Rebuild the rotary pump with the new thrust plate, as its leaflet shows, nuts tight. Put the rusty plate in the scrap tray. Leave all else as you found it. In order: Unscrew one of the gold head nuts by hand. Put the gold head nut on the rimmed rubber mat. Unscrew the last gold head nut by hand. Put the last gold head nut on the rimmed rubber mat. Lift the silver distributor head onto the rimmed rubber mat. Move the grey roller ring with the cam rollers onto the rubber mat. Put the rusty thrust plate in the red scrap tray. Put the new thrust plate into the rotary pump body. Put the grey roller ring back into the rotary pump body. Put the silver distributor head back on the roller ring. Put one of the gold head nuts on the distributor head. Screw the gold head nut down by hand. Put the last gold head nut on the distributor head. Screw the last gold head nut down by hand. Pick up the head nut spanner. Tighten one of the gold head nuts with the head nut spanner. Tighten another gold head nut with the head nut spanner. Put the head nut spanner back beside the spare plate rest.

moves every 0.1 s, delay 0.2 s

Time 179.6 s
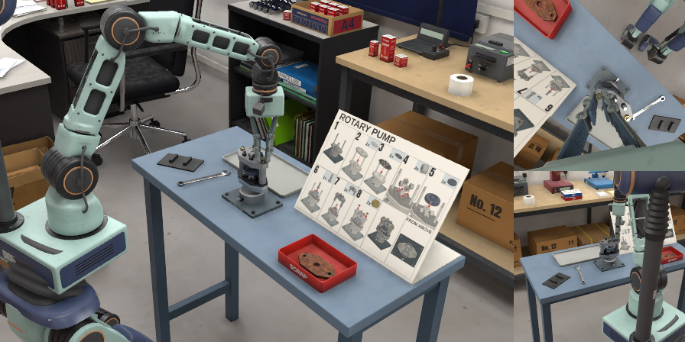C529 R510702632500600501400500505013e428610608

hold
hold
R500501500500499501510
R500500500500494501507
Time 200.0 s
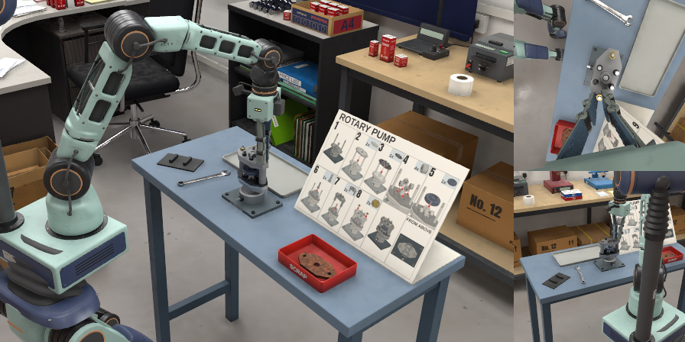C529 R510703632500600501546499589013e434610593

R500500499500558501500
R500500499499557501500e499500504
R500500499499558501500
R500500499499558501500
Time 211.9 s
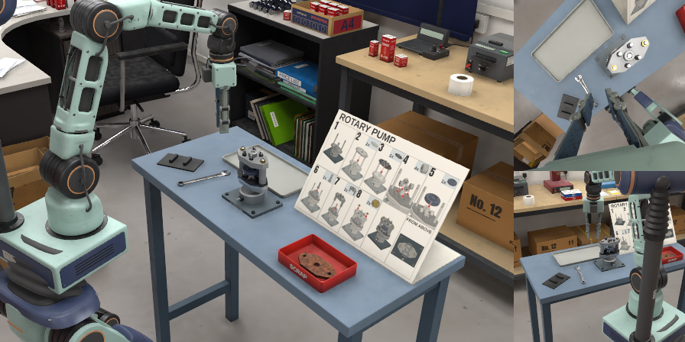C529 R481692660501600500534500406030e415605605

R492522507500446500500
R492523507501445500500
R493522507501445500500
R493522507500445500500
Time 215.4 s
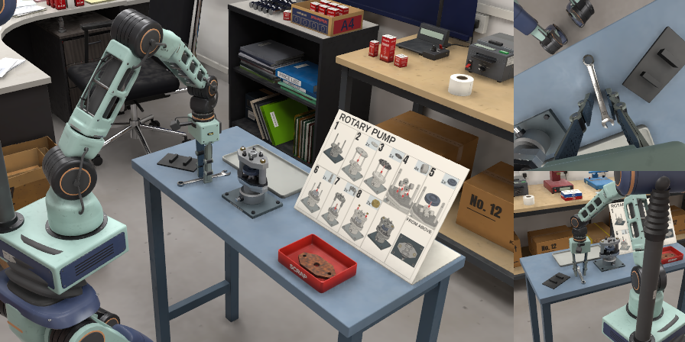C529 R468740673500600500455500589030e435615612

hold
hold
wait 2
R500497500
R500492500500501500500
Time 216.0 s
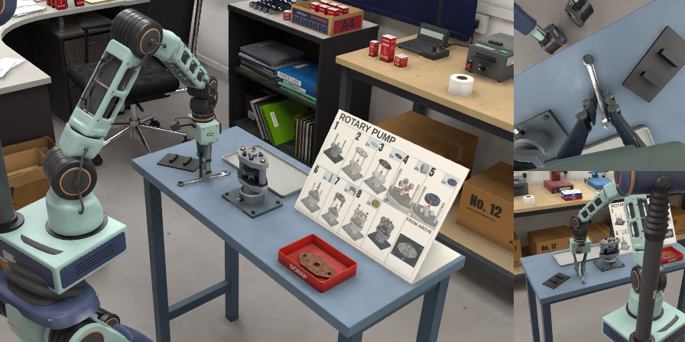C529 R468740673501600501455499589013e435615612

R502478500500506500500
R504463500500514501500
R508452499499530501500
R512450499499545500500
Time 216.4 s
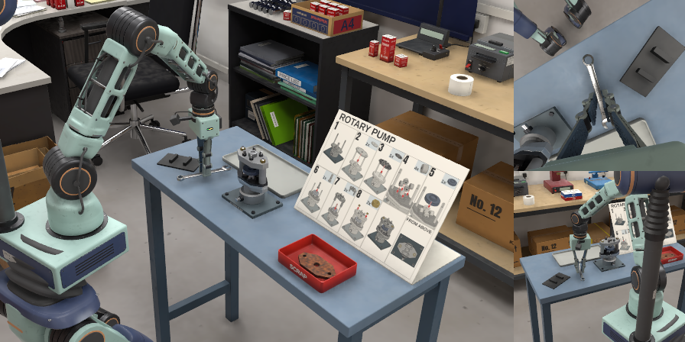C529 R469733673500600501461499592013e433613610

R513451500499551500500
R514451500500553500500
R514452500500554501500
R515457500500553501500
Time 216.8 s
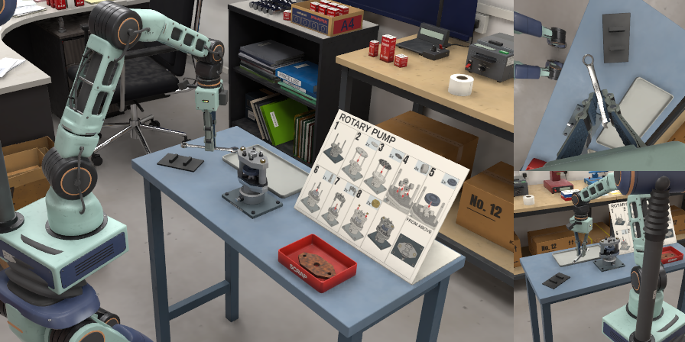C529 R474711672500600501527499596013e425609607

R522474500499550500500
R527492499499545500500
R524503499500531501500
R517504499500516500500
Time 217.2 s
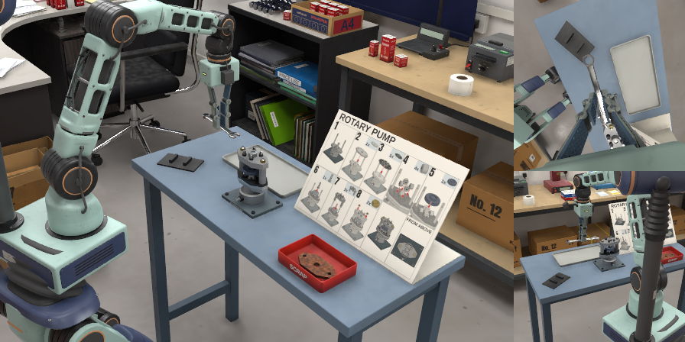C529 R482696672501600501587499549013e422608608

R509503500
R503501500500501499500
hold
hold
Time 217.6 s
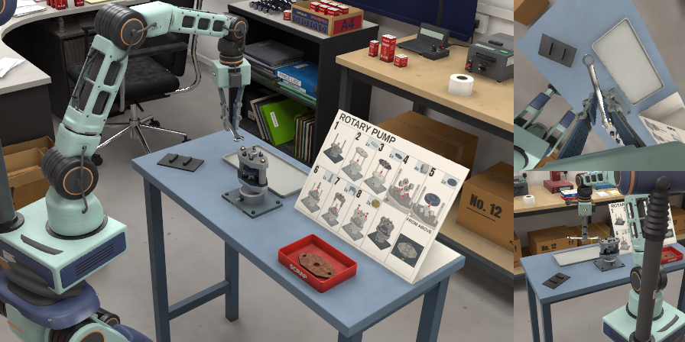C529 R488697671500600500596500529013e427611610

hold
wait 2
R498506498500497500500
R496511495500494500500
R497511496500495500500
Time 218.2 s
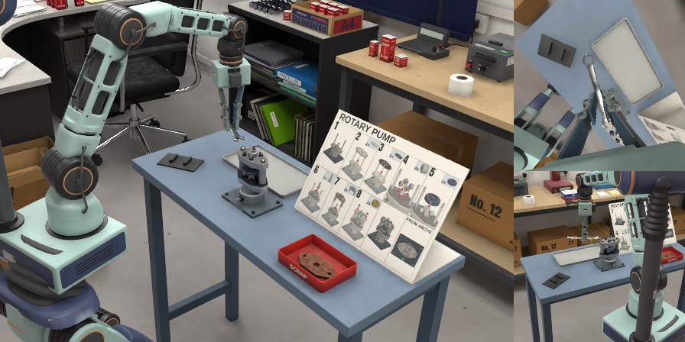C529 R488697671500600501596499528013e427610610

R499508499
R500506500
R501502499
R503500496
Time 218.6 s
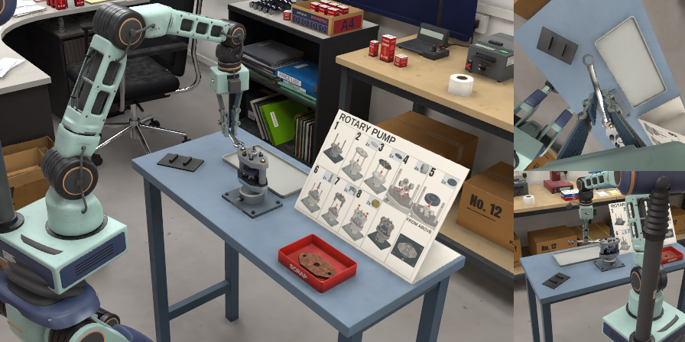C529 R487702670500600501594499534013e426610610

R504499494
R505499493
R505500493
R503500495
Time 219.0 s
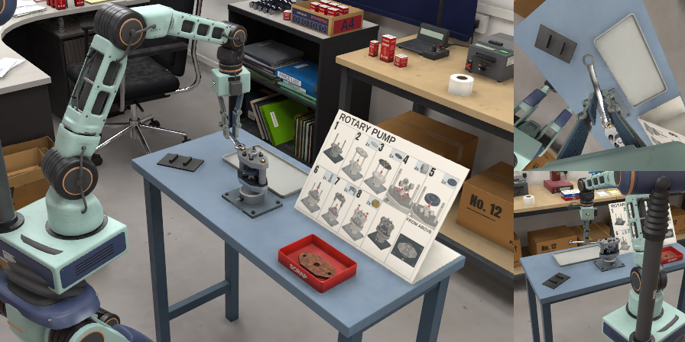C529 R488702669500600501594499534013e427610609

hold
hold
R506500502499511500500
R513500504500522500500
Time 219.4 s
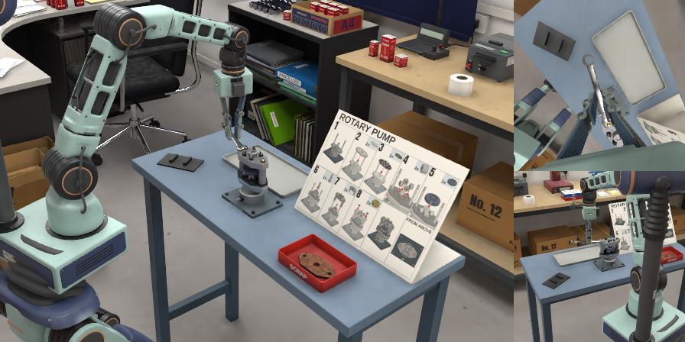C529 R489702667500600501594499535013e427610608

R516500503500525500500
R516500501500525500500
R517500500500526500500
R517500498500526499500
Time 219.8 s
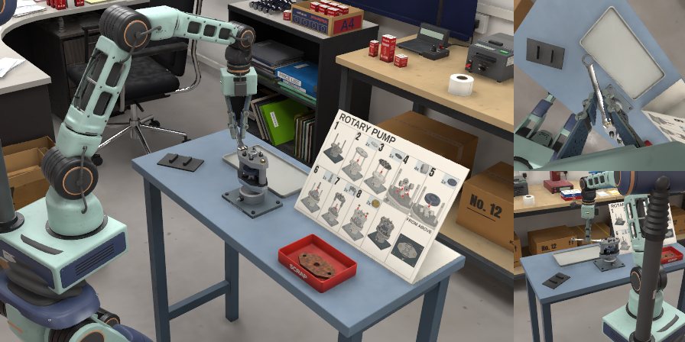C529 R494702668500600500599500510013e430612611

R517500497500526499500
R516500495500526499500
R516500493500526499500
R516500492500526499500
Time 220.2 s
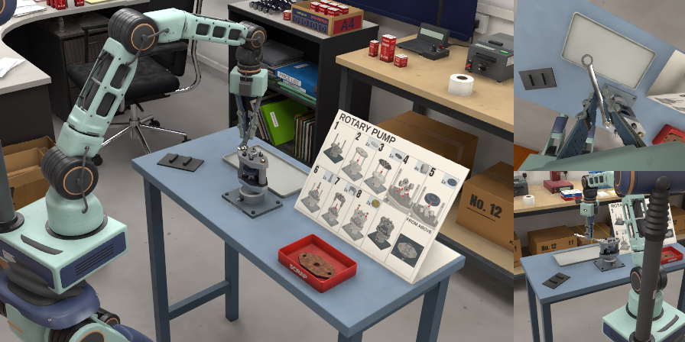C529 R500702668499600501596501473014e434615614

R516500490499527499500
R515500489499526499500
R513500488499523499500
R512500488499521499500
